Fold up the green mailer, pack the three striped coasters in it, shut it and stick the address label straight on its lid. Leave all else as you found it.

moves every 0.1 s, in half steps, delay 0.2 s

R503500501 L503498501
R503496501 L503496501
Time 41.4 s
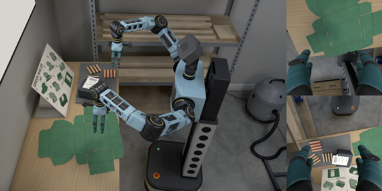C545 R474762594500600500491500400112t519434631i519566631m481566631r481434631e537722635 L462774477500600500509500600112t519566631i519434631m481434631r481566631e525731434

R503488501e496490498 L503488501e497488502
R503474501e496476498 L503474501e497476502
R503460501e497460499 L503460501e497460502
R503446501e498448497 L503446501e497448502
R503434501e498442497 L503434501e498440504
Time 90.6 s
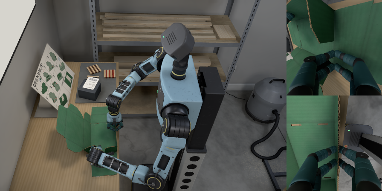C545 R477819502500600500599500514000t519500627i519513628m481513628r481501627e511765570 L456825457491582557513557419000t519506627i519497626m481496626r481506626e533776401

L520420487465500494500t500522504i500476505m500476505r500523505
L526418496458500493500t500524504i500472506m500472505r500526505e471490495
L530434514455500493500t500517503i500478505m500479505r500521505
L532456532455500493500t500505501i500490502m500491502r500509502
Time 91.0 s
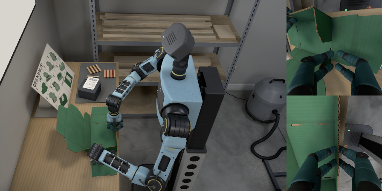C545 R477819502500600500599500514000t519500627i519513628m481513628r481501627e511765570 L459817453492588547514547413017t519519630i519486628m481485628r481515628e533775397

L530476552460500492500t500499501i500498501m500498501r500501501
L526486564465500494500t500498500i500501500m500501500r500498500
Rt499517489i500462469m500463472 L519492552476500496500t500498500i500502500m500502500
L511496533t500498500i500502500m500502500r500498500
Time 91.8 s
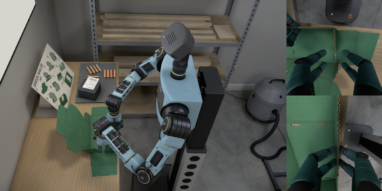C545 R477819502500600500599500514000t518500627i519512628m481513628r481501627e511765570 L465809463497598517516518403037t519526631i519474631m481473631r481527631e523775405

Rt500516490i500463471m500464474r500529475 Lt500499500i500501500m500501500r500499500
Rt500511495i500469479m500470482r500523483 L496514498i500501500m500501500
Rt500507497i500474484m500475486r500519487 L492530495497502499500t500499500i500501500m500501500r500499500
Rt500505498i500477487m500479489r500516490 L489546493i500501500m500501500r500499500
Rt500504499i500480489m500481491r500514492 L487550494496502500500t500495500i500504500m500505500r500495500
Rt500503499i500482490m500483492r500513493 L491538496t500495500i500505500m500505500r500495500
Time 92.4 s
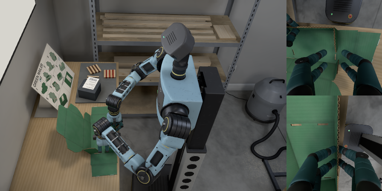C545 R477819502500600500599500514000t518500627i519512628m481513628r481500627e511765570 L465811463497598517515518403034t519525631i519475631m481475631r481525631e523775405

Ri500483491m500485493r500512494 L494522499t500494500m500505500r500495500
Rt500503499i500484492m500486494r500511494 L498508501t500494500i500505500m500505500r500495500
Ri500485493m500487495r500510495 L499504503t500494500i500504500m500505500r500495500
Ri500486493m500488495 L500502504t500494500i500504500m500505500r500495500
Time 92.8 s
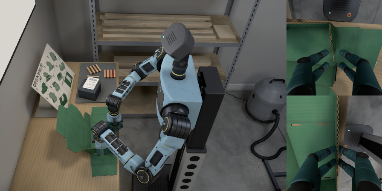C545 R476819502500600500599500514000t519499628i519512628m481513628r481499627e511765570 L463817462498599515515516402025t519520631i519479631m481479631r481521631e523775406

Rt500503499r500510495 L500500504t500494500i500504500m500505500r500495500
L500500504t500494500i500504500m500505500r500495500
Ri500487494m500489495 Lt500494500i500504500m500505500r500495500
L500500504t500494500i500504500m500505500r500495500
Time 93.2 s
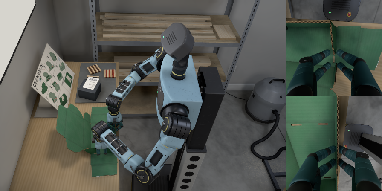C545 R476819502500600499599500514000t519498629i519512628m481513628r481499627e511765570 L463818463498599515515516402012t519512631i519484631m481485631r481515631e523775406

L500500504i500504500m500505500r500494500
Rm500489496 L505504504i500504500m500505500r500494500
L509510504i500499500m500505500r500494500
R498500501 L514516503t500494497i500506497m500506497r500494497
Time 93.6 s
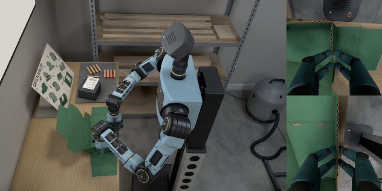C545 R477819502500600499599500514000t519498629i519512628m481513628r481499627e511765570 L463818463498599515515516402002t519506632i519488631m481491631r481510631e522775407

R497494502t500503499i500490496m500491497r500508497 L515520502t500490495i500514494m500513493r500487493
R497492502t500501500i500496499m500497499r500503499 L515522502t500487493i500520490m500519489r500481489
R499492503t500499500i500501500m500501500r500499500 L515524502t500489494i500520490
R504492502t500497500i500503500m500503500r500497500 L517528501t501491495r500483490
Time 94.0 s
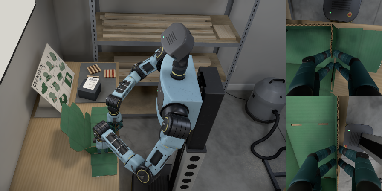C545 R476819502500600499599500514000t519498629i519513628m481513628r481499628e511765570 L464820464497599515515516402000t518503630i519488631m481492631r481507631e523775406

R507494503t500495500i500504500m500504500r500495500 L517532501i500519491
R508496502500498500500t500483500i500512501m500512501r500483501 L517536501t501492497
R507496500t500484501i500509502m500509502r500480502 L514536500
R506484498i500504502m500504502 L512536500
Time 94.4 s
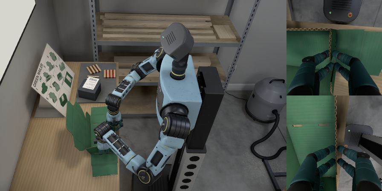C545 R476818502500600500599500514005t519494629i519515629m481516629r481495628e511765570 L465822464497599516515516402000t518501629i519488631m481493631r481506630e525776406

R504470500t500496501i500499501m500498501r500494501 L507534500
R502458499m500498501r500499501 L504526500
R500454500t500499501 L506516498
R500460500 L517510494499504498500t501490495
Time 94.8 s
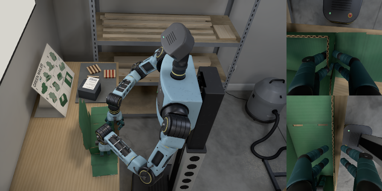C545 R477816502500600500599500515027t519479630i519523631m481523631r481477630e511764571 L467826464497599516515516402000t518501629i519488631m481493631r481506630e526776406

R501470502500502500500t500504500i500497500m500496500r500504500 L535510488499508498500
R518482503498510497500t500505500i500496501m500495500r500505500 L550510482499512498500
R538490504496522493500t500505500m500495500 L562510478498512501500
R557496509493534488500t500505500i500496500m500495500r500505500 L563510477498514501500
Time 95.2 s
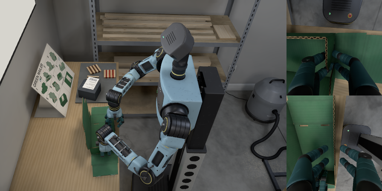C545 R477810503500600499599500515026t519479631i519521630m481521631r481479631e510763571 L468826464498599516513516402000t518500629i519487631m481493631r481506630e527776405

R564498512489542486500t500505500i500495500m500495500r500505500 L559510477499512498500
R566500515488544484500t500505500i500495500m500495500r500505500 L543512482500510488500
R566502518488546484500t500505500i500495500m500495500r500505500 L524514490502506477500
R562502520488546484500t500505500i500495500m500495500r500505500e562502539 L510516494503504467500
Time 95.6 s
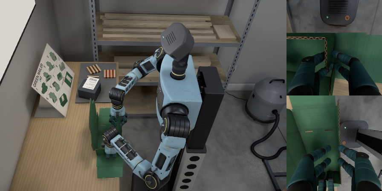C545 R484809504504600496600496500014t519486631i519516631m481515631r481485631e514764574 L477826461498599516507516402000t518500629i519487631m481493631r481506630e533776400

R559502519488546484500t500505500i500495500m500495500r500505500e565496539 L502516496504502465500
R553502521488546484500t500505500i500495500m500495500r500505500 L502514496502500470500t501492496i500521490
R549502521488546484500t500504500i500495500m500495500r500505500
R543502523488548484500t500501500i500499500m500499500r500501500
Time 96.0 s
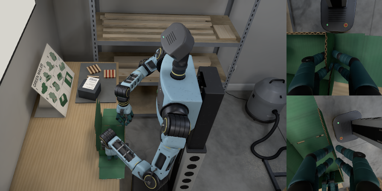C545 R494809506510599487596487476002t519492631i519510631m481510631r481490631e523764581 L479827460512598517507517402000t518500629i519487631m481492631r481505629e531776400

R537502524488546484500t500505498i500493497m500493497r500506497
R529502524488546484500t500506497i500491496m500492496r500508496
R522502524488546484500t500507497i500490496m500490496r500509496
R512502523488546484500t500504499i500494498m500495498r500505499
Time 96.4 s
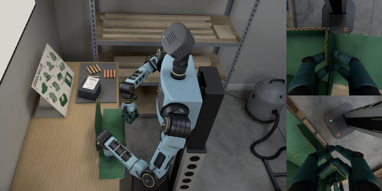C545 R501809510514596477586477454000t519495631i519508631m481507631r481493631e533761587 L479826460518597518508517402000t518501629i519487631m481491631r481504628e529775402

R506504525488548484500
R503510527488546484500t500503498i500495497m500496498r500504498
R499516529488546484500t500503498
R499524532489546486500i500494498m500495498
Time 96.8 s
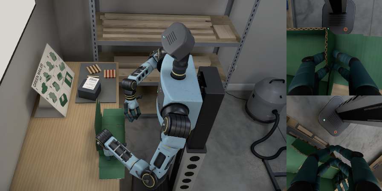C545 R504810513515593467569466436000t519495631i519508631m481506631r481493631e539755594 L479826460518597518508517402000t518501629i519487631m481491631r481504628e529775402

R499528532489548486500i500495498
R498534534488548484500e534462524
R497538537486546485500e533466519
R498544539486546485500m500496498e531470516
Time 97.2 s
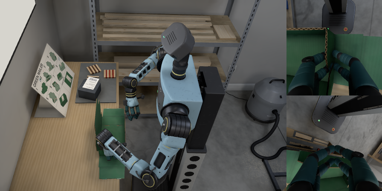C545 R504813518513589457548457424000t519495631i519508631m481506631r481493631e544749599 L479826460518597518508517402000t518501629i519487631m481491630r481504628e529775402

R498546542489546486500t500502499
R498548542489546486500
R497546540490542488500
R498534530492532491500i500496498
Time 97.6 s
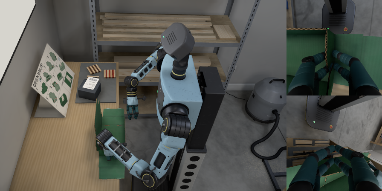C545 R503819523508585448524447418000t519495631i519508631m481506631r481493631e549744601 L479826460517597518508517402000t518501629i519487631m481491630r481504628e529776401

hold
R500508507
hold
Rr500504498
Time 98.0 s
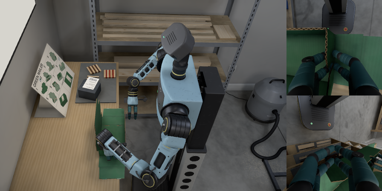C545 R502825529503582443505443418000t519495631i519508631m481506631r481493631e552742602 L479826460517597518508517402000t518501629i519487631m481491630r481504628e529776401

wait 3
Rr500503498
R500500496
Rm500497498
hold
Rt500502499r500504499
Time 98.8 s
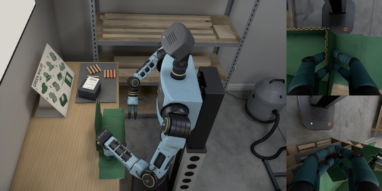C545 R502825529502582443504443418000t519495631i519508631m481506631r481493630e552741602 L479826460517597518508517402000t518501629i519487631m481491630r481504628e529776401

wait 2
Ri500497498 L504514500501500483500
L503512501502500473500
L503512501502502473500
hold
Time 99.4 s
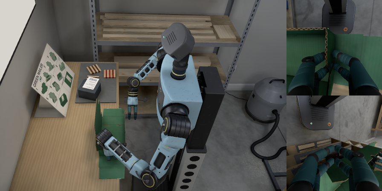C545 R502825529502582443504443418000t519495631i519508631m481506630r481493630e552742602 L479826460518597518508517402000t518501629i519487631m481491630r481504628e529776402

hold
L504514500
hold
hold
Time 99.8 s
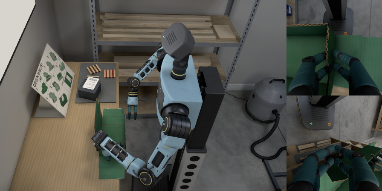C545 R502825529502582443504443418000t519495631i519508630m481506630r481493630e552742602 L479826460527594519509517402000t519502630i519488631m481491630r481504628e526775404

R476498499
R450498496502498499500
R426498495
R412498492502496499500
R410498481
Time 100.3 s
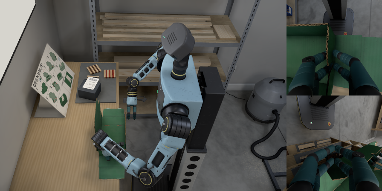C545 R500825529502582443504443418000t519495631i519508630m481507630r481493630e551744601 L479826460527594519509517402000t519502630i519488631m481491630r481504628e525775404

R418500467500498500500
R436500455 L505514497498500494500
R459498446
R481498432
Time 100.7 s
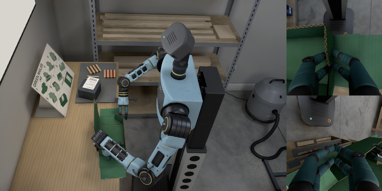C545 R487825527504582443505443418000t519495631i519508630m481506630r481493630e545753596 L479826460527594519509517402000t519502630i519488631m481491630r481504628e525775404

R496500418
R506500416t500502499
R513500426
R514500451t500502499
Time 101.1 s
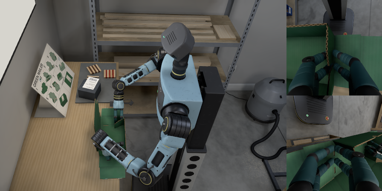C545 R482825518504582443505443418000t519494631i519507630m481506630r481493630e540760590 L479826460528594519509517402000t519502630i519488631m481491630r481504628e525775404

R508500476
R500500504
R493500526
R489500547
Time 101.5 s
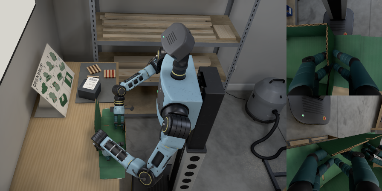C545 R483825508504582443505443418000t519494631i519507630m481506630r481493630e539764586 L479826460528594519509517402000t519502630i519488631m481491630r481504628e525775404

R488500564
R489500573
R488498578r500503499
R474486587508500505500
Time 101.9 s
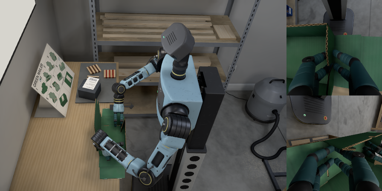C545 R482825514504582443505443418000t519494631i519508630m481506630r481493630e540761588 L479826460528594519509517402000t519502630i519488631m481491630r481504628e525775404

R453474594515500512500
R431464593521502518500
R418464584524502520500
R409472562523502518500
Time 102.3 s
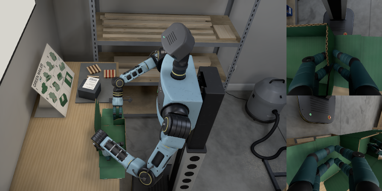C545 R478823527502584445506445417000t519494631i519508630m481506630r481493630e540755594 L479826460528594519509517402000t519502630i519488631m481491630r481504628e525775404

R406480538520502516500
R395490514515502512500
R391496500
R398500491504500502500
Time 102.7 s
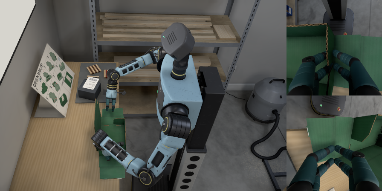C545 R465819539493589455511456411000t519494631i519508630m481506630r481493630e536753595 L479826460528594519509517402000t519502630i519488631m481491630r481504628e525775404

R414504488498500501500
R443510477488498500500
R467518466478498499500
R485524457474496500500
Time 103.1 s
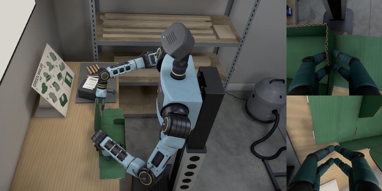C545 R449819539491590458511459409000t519494631i519508630m481506630r481493630e525758588 L479826460528594519509517402000t519502630i519488631m481491630r481504628e525775404

R494524457477496500500
R498520463481498500500
R505514473
R523508483493500500500
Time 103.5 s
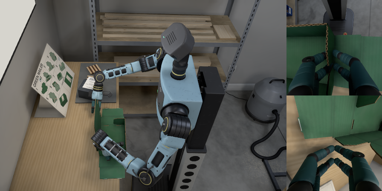C545 R444822533492585447513449415000t519494631i519508630m481506630r481493630e521761583 L479826460528594519509517402000t519502630i519488631m481491630r481504628e525775404

R546504490
R567502491
R581500482
R582500469
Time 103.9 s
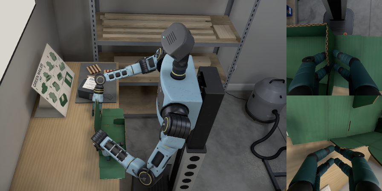C545 R447824530492582443513444418000t519494631i519508630m481506630r481493630e523763582 L479826460528594519509517402000t519502630i519488631m481491630r481504628e525775404

R578500455
R560500446497498499500
R543500437
R526500425
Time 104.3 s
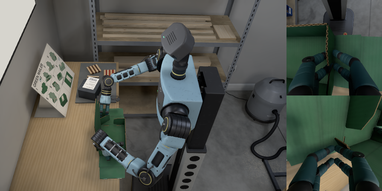C545 R459824526492582443513444418000t519494631i519508630m481506630r481493630e532762587 L479826460528594519509517402000t519502630i519488631m481491630r481504628e525775404

R515500415
R503498415500500500500
R496498427e486528459
R494498452
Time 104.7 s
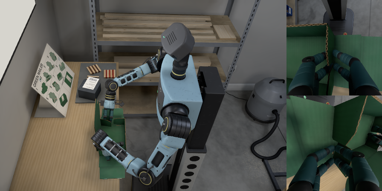C545 R465824516493581442513443419000t519494631i519508630m481505630r481493631e534764585 L479826460528594519509517402000t519502630i519488631m481491630r481504628e525775404

R495500477
R500500504
R504500528
R505500549
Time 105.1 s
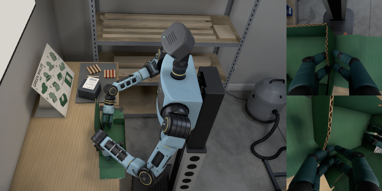C545 R464824507493581442513443419000t519494631i519508630m481506630r481493631e532767580 L479826460528594519509517402000t519502630i519488631m481491630r481504628e525775404

R503500564
R502500574t500502499
R504498578499502498500r500503498
R527490580491508496500t500496500i500503500m500503500r500497499
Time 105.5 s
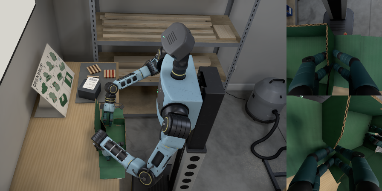C545 R465824513493581442513443419000t519494631i519508630m481506630r481493631e533765583 L479826460528594519509517402000t519502630i519488631m481491630r481504628e525775404

R556482581484514493500t500485501i500513501m500514501r500487501
R586482581476520492500t500479501i500519501m500521501r500481501
R608488578471524492500t500483500i500517501r500483501
R616496571470524490500i500510500r500490500e612424543
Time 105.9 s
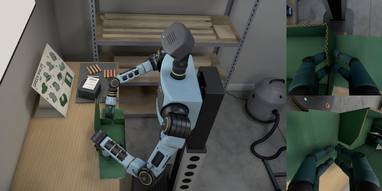C545 R468823525492579440510440420006t519489631i519511630m481510630r481489630e539759590 L479826460528594519509517402000t519502630i519488631m481491630r481504628e525775404

R614504565472524489500t500497500i500504500m500504500
R597514553475520490500i500501500m500501500r500499500
R576522542479518492500t500501500
R552536531481516493500i500499500
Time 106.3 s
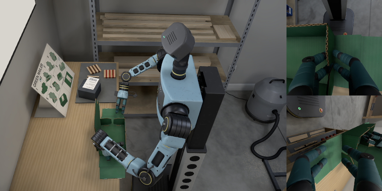C545 R485821537487570430497429430038t519473631i519527631m481527631r481473631e556748598 L479826460528594519509517402000t519502630i519488631m481491630r481504628e525775404

R535546523484514493500m500499500
R519540512t500501500r500501500
Ri500499500
R503510501
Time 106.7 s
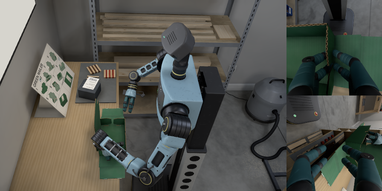C545 R495825543483562424488422439037t519473631i519527631m481527631r481473631e566748595 L479826460528594519509517402000t519502630i519488631m481491630r481504628e525775404

R502502499500500500500
hold
R499500498
R496500498
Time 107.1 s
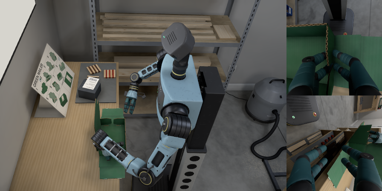C545 R496828544482560422486420441036t519474631i519526631m481526631r481474631e567750594 L479826460528594519509517402000t519502630i519488631m481491630r481504628e525775404

R482500497
R468500499500498500500
R458500498500496500500
R458500498
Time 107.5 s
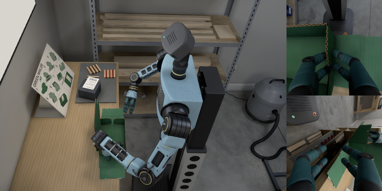C545 R495829544482560422486420441035t519474631i519526631m481526631r481474631e566750594 L479826460528594519509517402000t519502630i519488631m481491630r481504628e525775404

R466500498
R476496499500498500500
R487478499498498501500
R493454500494498502500
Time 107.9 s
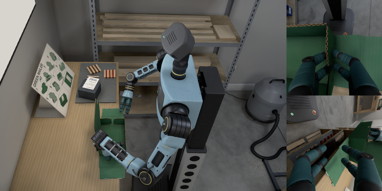C545 R489829544483560422487420441035t519474631i519526631m481526631r481474631e561753593 L479826460528594519509517402000t519502630i519488631m481491630r481504628e525775404

R500430496492498503500e508466521
R501416490489494502500e509458525
R504412476496490500500
R504414465504484500500
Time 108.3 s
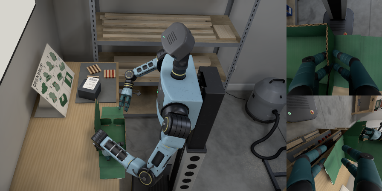C545 R488822544484558420488419443035t519474631i519526631m481526631r481474631e561751595 L479826460528594519509517402000t519502630i519488631m481491630r481504628e525775404

R503418453513480499500
R504422443519478497500r500502499
R505430433522478498500r500503499
R506440423523478500500
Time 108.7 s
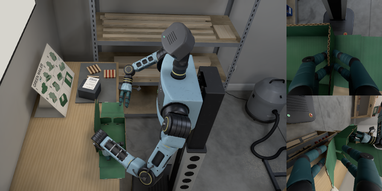C545 R488808539490560421493420440035t519474631i519526631m481526631r481472632e560743600 L479826460528594519509517402000t519502630i519488631m481492630r481504628e525775404

R508448415523478500500r500503499
R508456412523478500500r500503499
R509464409523476500500r500503500
R510474411522476501500r500503500
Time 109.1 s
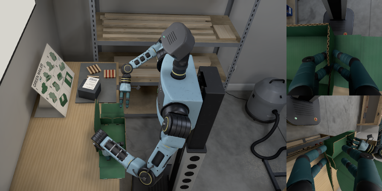C545 R490799528500570429500429430035t519474631i519526631m481526631r481473631e552735605 L479826460528594519509517402000t519502630i519488631m481491630r481504628e525775404

R507484432
R502492461
R496500505498502501500
R495508541490510499500
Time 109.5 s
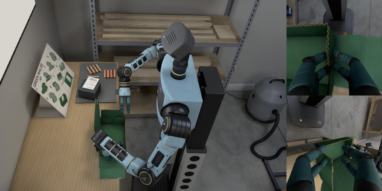C545 R491796515507577437508437423035t519474631i519526631m481526631r481474631e542741603 L479826460528594519509517402000t519502630i519488631m481491630r481504628e525775404

R493516568483518499500
R492524581483522499500e526410531
R490536586484524501500e538444516
R488548586487524501500e552490500
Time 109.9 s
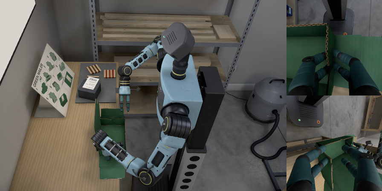C545 R491797521504574433504433426035t519474631i519526631m481526631r481476631e543736605 L479826460528594519509517402000t519502630i519488631m481491630r481504628e525775404

R490558577489522502500e554516492
R493560564494522502500r500499500
R495550545498518501500
R496536531502514499500r500498500
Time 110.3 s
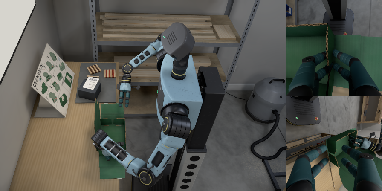C545 R489804534495568427495427432035t519474631i519526631m481526631r481476631e550731606 L479826460528594519509517402000t519502630i519488631m481491630r481504628e525775404

R480514524506510498500
R461494524509508499500
R446482527512506500500
R440478528513506499500
